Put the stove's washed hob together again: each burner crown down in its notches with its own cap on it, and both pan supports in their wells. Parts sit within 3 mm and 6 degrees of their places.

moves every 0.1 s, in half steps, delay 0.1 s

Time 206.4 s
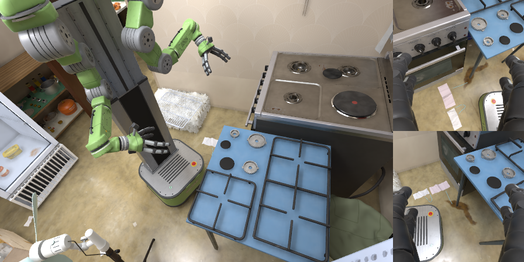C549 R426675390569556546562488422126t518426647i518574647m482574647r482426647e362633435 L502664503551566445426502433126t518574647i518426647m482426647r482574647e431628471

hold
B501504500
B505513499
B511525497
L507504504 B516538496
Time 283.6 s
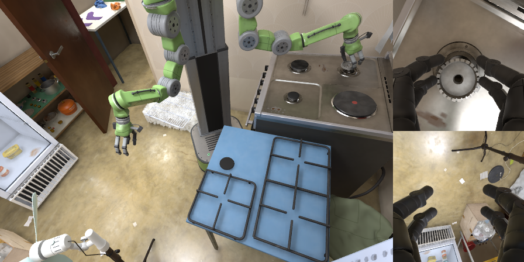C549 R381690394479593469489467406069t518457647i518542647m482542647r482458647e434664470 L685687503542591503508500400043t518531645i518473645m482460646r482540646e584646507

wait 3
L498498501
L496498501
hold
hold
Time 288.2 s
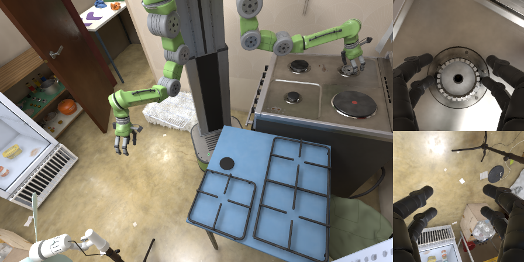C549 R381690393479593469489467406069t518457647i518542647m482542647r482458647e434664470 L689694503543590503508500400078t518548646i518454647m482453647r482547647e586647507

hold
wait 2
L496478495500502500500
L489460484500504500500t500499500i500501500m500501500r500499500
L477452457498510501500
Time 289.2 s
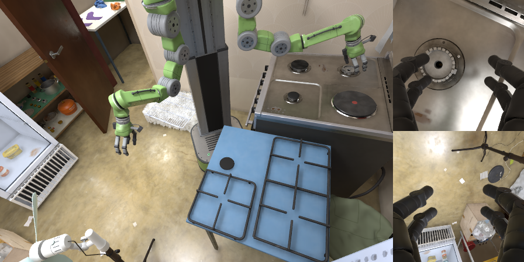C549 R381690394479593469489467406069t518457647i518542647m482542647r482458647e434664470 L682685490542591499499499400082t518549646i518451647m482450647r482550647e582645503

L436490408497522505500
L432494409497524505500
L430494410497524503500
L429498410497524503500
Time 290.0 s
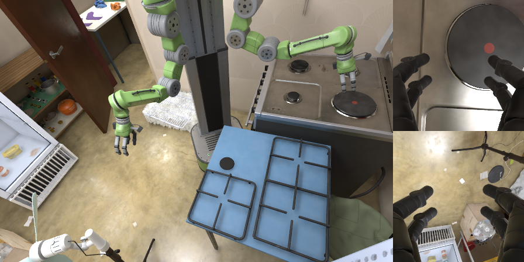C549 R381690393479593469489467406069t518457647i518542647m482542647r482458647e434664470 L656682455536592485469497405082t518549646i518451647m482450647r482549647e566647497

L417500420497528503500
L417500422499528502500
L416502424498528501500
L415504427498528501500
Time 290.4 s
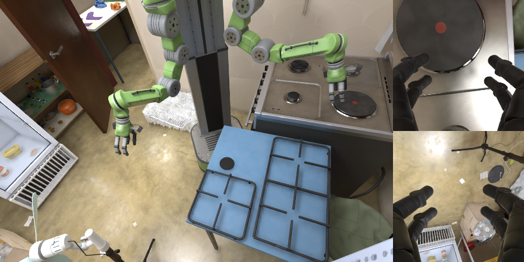C549 R381690393479593469489467406069t518457647i518542647m482542647r482458647e434664470 L637682436531592477450496414082t518549646i518451647m482450647r482549647e560647496

L413504427498528501500
L413506429498528501500
L413506429498530501500
L412508432499530502500
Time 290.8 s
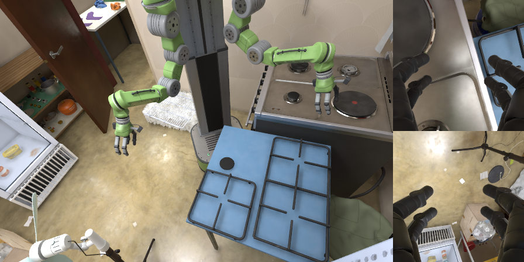C549 R380690393479593469489467406069t518457647i518542647m482542647r482458647e434664470 L619683421527592471434496425082t518549646i518451647m482450647r482549647e555648495

L410508432499528502500
L408512435499528502500
L409514437501528502500
L410520438501528502500
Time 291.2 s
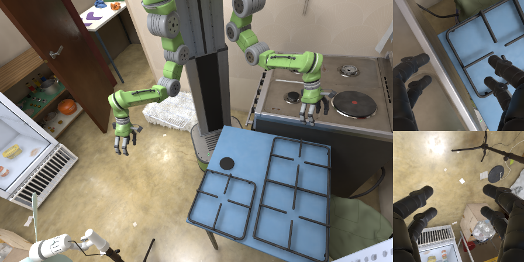C549 R380690393479593469489467406069t518457647i518542647m482542647r482458647e434664470 L601685406520592466420495440082t518549646i518451647m482450647r482549647e552648492

L408524441501528502500
L405530446501528502500
L406528448501526502500
L403532453502526501500
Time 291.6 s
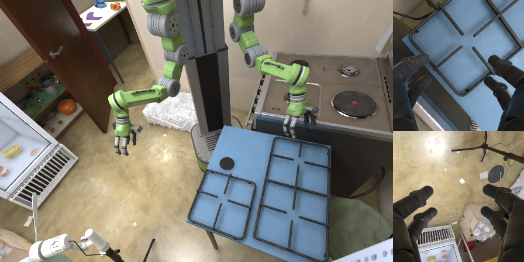C549 R380690393479593469489467406069t518457647i518542647m482542647r482458647e434664470 L581690394513593464410496457082t518549646i518451647m482450647r482549647e549648488

L402532455505526503500
L401532460507526502500
L400530464507524502500
L396530471509524502500
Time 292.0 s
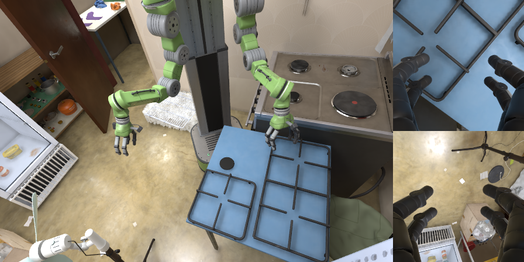C549 R380690393479593469489467406069t518457647i518542647m482542647r482458647e434664470 L561697384506594467404497473082t518549646i518451647m482450647r482549647e546648481

L395530476511524501500
L393530483513526502500
L393532489513526502500
L393532495515524500500
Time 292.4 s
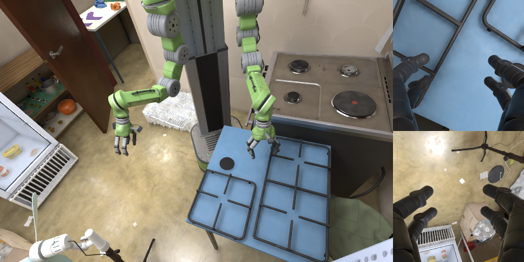C549 R380690393479593469489467406069t518457647i518542647m482542647r482458647e434664470 L539704379501596474401498490082t518549646i518451647m482450647r482549647e541647473

L395530503516524499500
L399526510518522499500
L405526517518522499500
L418522519518518497500
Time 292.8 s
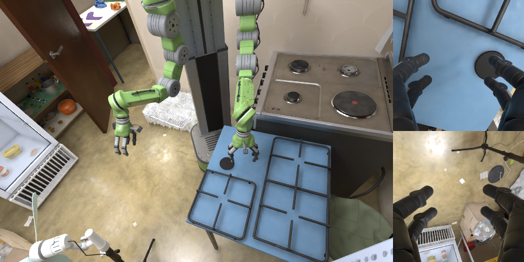C549 R380690393479593469489467406069t518457647i518542647m482542647r482458647e434664470 L517710379498599486400499507082t518549646i518451647m482450647r482549647e533643464

L433520521516516498500
L450514521512512499500
L463510517510510499500
L480504510
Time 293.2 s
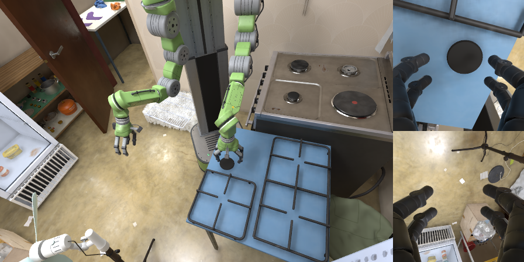C549 R380690393479593469489467406069t518457647i518542647m482542647r482458647e434664470 L504715383500600497402500517082t518549646i518451647m482450647r482549647e526640458

hold
L501500504
hold
hold
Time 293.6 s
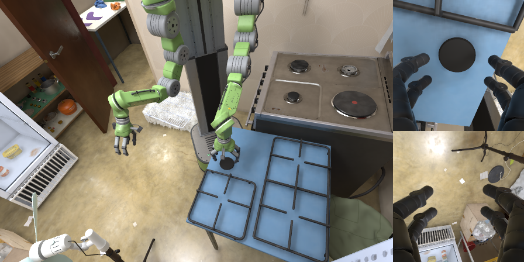C549 R380690393479593469489467406069t518457647i518542647m482542647r482458647e434664470 L500716385500600500402500520082t518549646i518451647m482450647r482549647e524639457

hold
L503500503
hold
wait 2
L504520501
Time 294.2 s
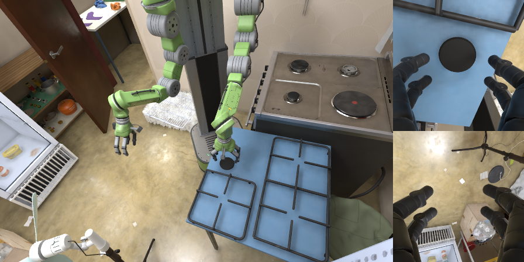C549 R380690393479593469489467406069t518457647i518542647m482542647r482458647e434664470 L500716385500600500402500520082t518549646i518451647m482450647r482549647e524639457

L504542501
L504548501
L504538499
L502532499
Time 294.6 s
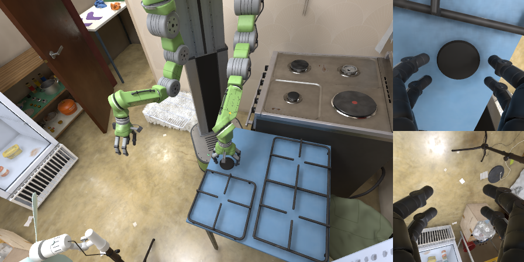C549 R380690393479593469489467406069t518457647i518542647m482542647r482458647e434664470 L501724384500600500402500520082t518549646i518451647m482450647r482549647e524641456

L502528501
L501518502
L501512504
hold
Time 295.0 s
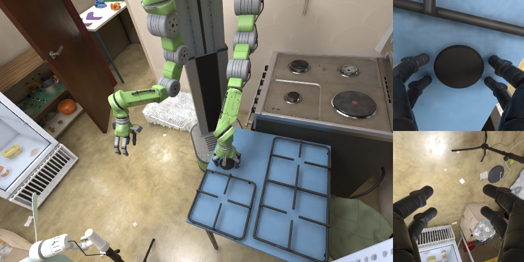C549 R380690393479593469489467406069t518457647i518542647m482542647r482458647e434664470 L501729384500600500402500520082t518549646i518451647m482450647r482549647e524642454

Lt500495500i500506500m500506500r500495500
Lt500489500i500511500m500511500r500489500
Lt500489500i500512500m500512500r500488500
Li500511500m500512500r500488500
